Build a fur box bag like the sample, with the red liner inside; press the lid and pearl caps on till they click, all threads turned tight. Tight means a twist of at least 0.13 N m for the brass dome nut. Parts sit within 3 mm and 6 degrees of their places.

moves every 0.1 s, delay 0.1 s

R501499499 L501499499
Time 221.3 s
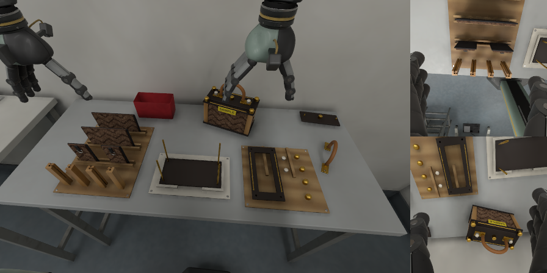C548 R525564343501600499400501509126t500425645i523574647m500574647r477574647e573483282 L403566348500600500600500491126t500576645i523426647m500426647r477426647e386488274

R501498499 L501498499
R501495498e499496501 L501494498e501496502
R501490498e500491502 L501489498e501490502
R501485498e500487502 L501485498e501486502
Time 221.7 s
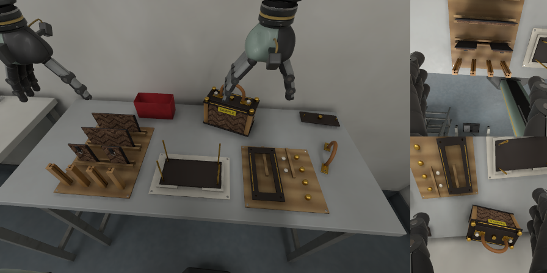C548 R525564343501600499400501509126t500425645i523574647m500574647r477574647e573483282 L403566348501600500600499491126t500576645i523426647m500426647r477426647e386488274

R502482498e499484502 L501482498e501483503
R501478499e498480501 L501478499e502480503
R501475499e497478500 L501474499e504477502
R501474499e497478500 L501474499e504477502
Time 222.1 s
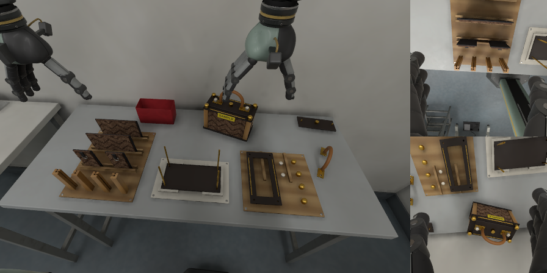C548 R525563343501600499400501509126t500425645i523574647m500574647r477574647e573484282 L403565348500600500600499491126t500576645i523426647m500426647r477426647e386489274

R501475499e497479501 L501475499e503478502
R501479499e498480501 L501478498e502480503
R501481499e499481502 L501480499e501480503
R501481498e500481502 L501480499e501480503
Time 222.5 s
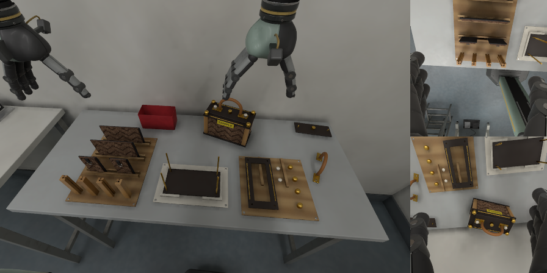C548 R525562343501600499400501509126t500425645i523574647m500574647r477574647e573482281 L403565348500600500600499491126t500576645i523426647m500426647r477426647e387487274

R501479498e499480502 L501478499e501480502
R501477498e498480501 L501477498e502479502
R501478499e498480501 L502478498e502479502
R501479499e498480501 L502478498e502480503
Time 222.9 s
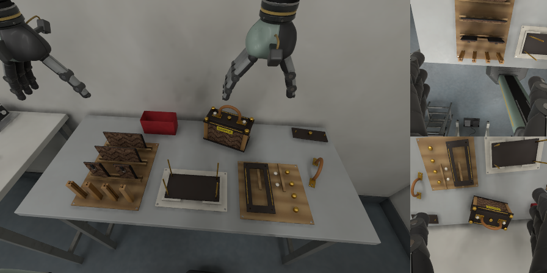C548 R525562343501600499400501509126t500425645i523574647m500574647r477574647e573483281 L403564347501600500600499491126t500576645i523426647m500426647r477426647e387488274

R502480498e499481502 L501479499e501481503
R501481498e500482502 L501481499e501481503
R501480499e499481502 L501480499e502480503
R501478499e498480501 L501478498e502479502
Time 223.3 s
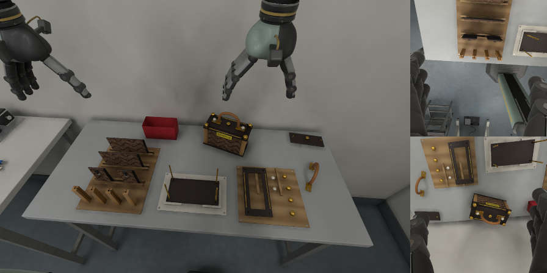C548 R525562343501600499400501509126t500425645i523574647m500574647r477574647e573483281 L403565348501600500600499491126t500576645i523426647m500426647r477426647e387488274

R501479498e499480502 L501478498e501479502
R501479498e499480502 L501478498e501480503
R502478499e498480502 L501478499e502479503
R502478499e498480501 L501478499e502479503
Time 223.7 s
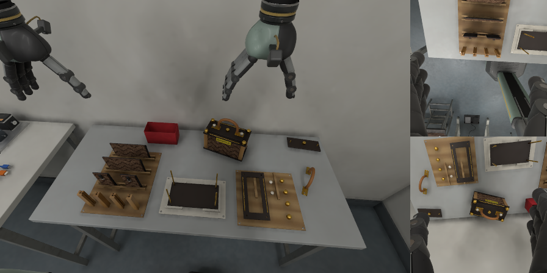C548 R525562343501600499400501509126t500425645i523574647m500574647r477574647e573484281 L403564348501600500600499491126t500576645i523426647m500426647r477426647e387488274

R501479498e498480501 L501478498e502479503
R501480498e499480502 L502478498e501480503
R501479498e499480502 L502478498e501480503
R501478498e498480502 L501478499e502479503
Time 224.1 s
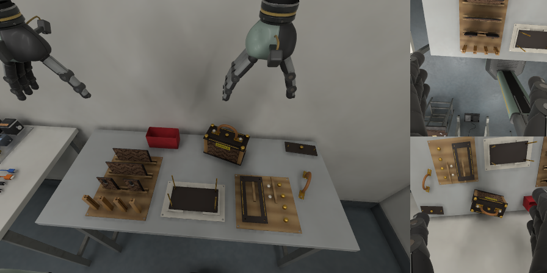C548 R525562343501600499400501509126t500425645i523574647m500574647r477574647e573482281 L403564347501600500600499491126t500576645i523426647m500426647r477426647e386487273

R501480499e499481502 L501481498e501480503
R501485499e500483504 L501484498e499482504
R502490498e501487504 L501488499e499487504
R502494498 L501494499e501493503
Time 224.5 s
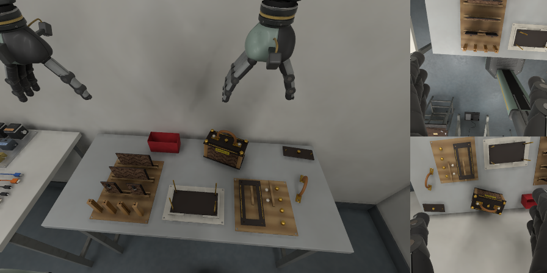C548 R525564343501600499400501509126t500425645i523574647m500574647r477574647e573484282 L403566348500600500600499491126t500576645i523426647m500426647r477426647e386489274

Le502498502
hold
hold
hold
B503508500
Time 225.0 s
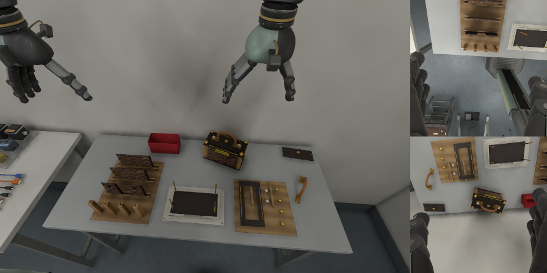C548 R525564343501600499400501509126t500425645i523574647m500574647r477574647e574483282 L403567348501600500600499491126t500576645i523426647m500426647r477426647e386488274

L502498498 B509521501
B515534502
B519541502
R490500504 B518540502
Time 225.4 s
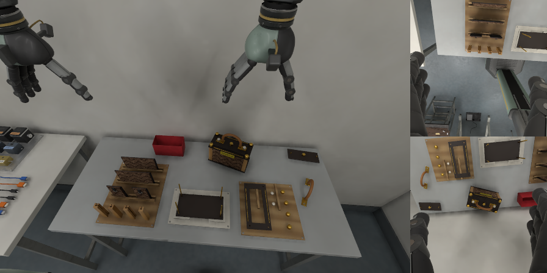C548 R525564343500600500400500509126t500425645i523574647m500574647r477574647e573483283 L402565348500600500600500491126t500576645i523426647m500426647r477426647e385488275

B513530501
B506514501
hold
hold
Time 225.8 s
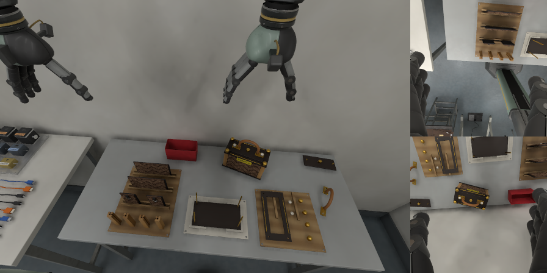C549 R527564341502600498400502509126t500425645i523574647m500574647r477574647e579483278 L405568346502600499600498491126t500576645i523426647m500426647r477426647e391488270

hold
hold
hold
hold
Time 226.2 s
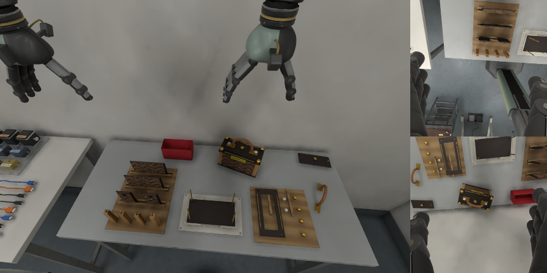C548 R525564343500600500400500509126t500425645i523574647m500574647r477574647e571483284 L403565348500600500600500491126t500576645i523426647m500426647r477426647e383488275

hold
hold
hold
R506499495 L506496495
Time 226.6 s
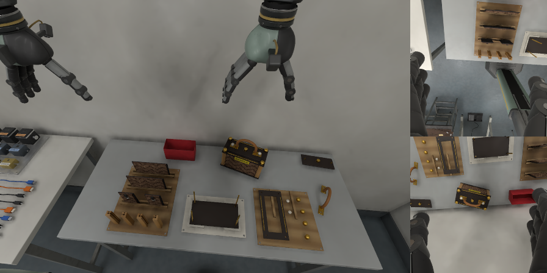C548 R526564342501600499400501509126t500425645i523574647m500574647r477574647e575483281 L404567347501600500600499491126t500576645i523426647m500426647r477426647e387488273

Li500497499r500497499
Li500488494r500488494
Li500482490r500482490
Li500481489r500481489
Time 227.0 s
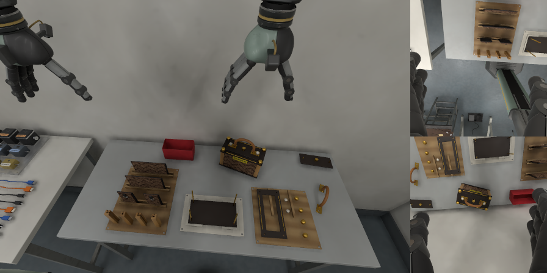C548 R525564343501600499400501509126t500425645i523574647m500574647r477574647e572483283 L403566348500600500600500491126t500576645i523419643m500426647r477419643e385488274

Li500486491r500486491
Li500489492r500489492
Li500493494r500493494
hold
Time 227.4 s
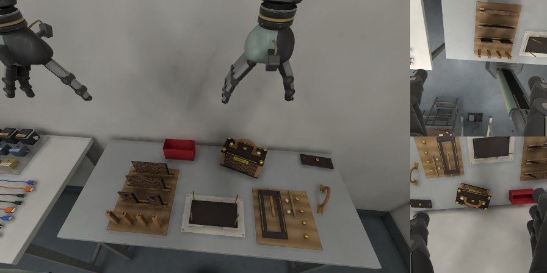C548 R525564343501600499400501509126t500425645i523574647m500574647r477574647e574483282 L403566347501600500600499491126t500576645i523400632m500426647r477400632e386488274

R502500499t500501500i500499500m500499500r500499500 L501500499t500499500i500498498m500501500r500498498
R509510495t500504500i500496500m500496500r500496500 L502504498t500495500m500505500
R519522488t500507500i500492500m500492500r500492500 L505507496t500492500m500508500e500500501
R529532482t500510500i500491500m500491500r500491500 L507505495t500490500m500510500e501499500
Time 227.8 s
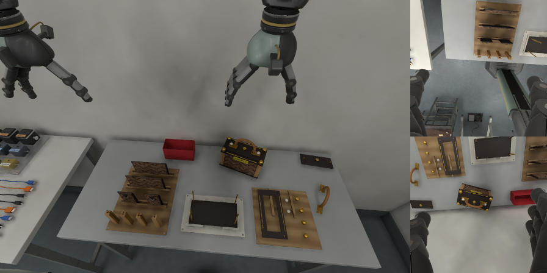C548 R528567341501600499400501509125t500427645i523570647m500570647r477570647e576484282 L404568347501600500600499491125t500572645i523398629m500430647r477398629e386488274

R536536479t500505502i500499501m500499501r500499501 Lt500490500m500510500
R537538478t500497500i500501500m500501500r500501500 Lt500491500m500510500
R536540479t500499499i500498499m500498499r500498499 Lt500493500m500510500
R534540479t500502498i500497499m500497499r500497499e533518493 Lt500494500m500511500
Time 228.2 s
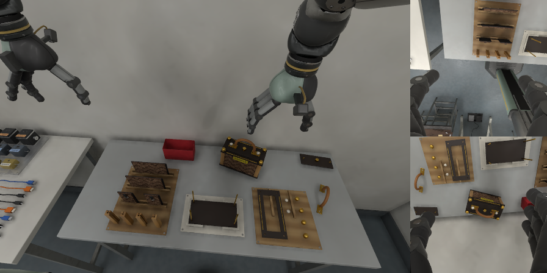C548 R542584333500600499400500509117t500431646i523566647m500566647r477566647e592490281 L404569346500600500600500491101t500561646i523398629m500443647r477398629e385488273

R533538480t500504499i500497499m500497499r500497499e533522493 Lt500494499m500511500
R533538479501500500500t500504500i500499500m500499500r500499500e537531494 Lt500493499m500511500
R534539479t500515503i500492502m500492502r500492502 Lt500492500m500511500
R535539479t500501500i500499500m500499500r500499500 Lt500492500m500511500
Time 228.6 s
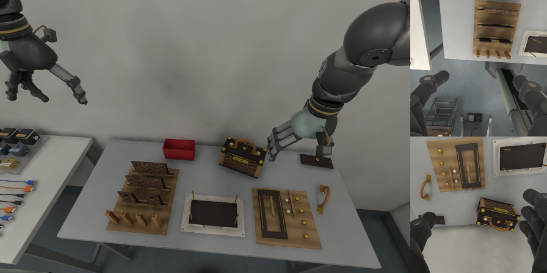C548 R559603324500600500400500509106t500438646i523561647m500561647r477561647e612504276 L404569347501600500600499491078t500553645i523398629m500457647r477398629e385488273

R536539479t500503500i500497500m500497500r500497500e533536488 Lt500491500m500512500
R535538479t500495498i500503499m500503499r500503499 Lt500491500m500512500
R535540478500500500500 Lt500491500m500512500
R534539479e527538479 Lt500491500m500505500
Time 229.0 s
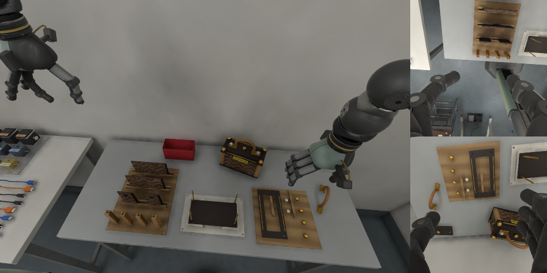C548 R574620315500600500400500509106t500438645i523561647m500561647r477561647e625519269 L404568347500600500600500491054t500543645i523398629m500472647r477398629e385488273

R534539479e526540476 Lt500491500m500505500
R531534482e521536476 Lt500490500
R525528485e515531480 Lt500489500
R516517489 Lt500497499m500504499
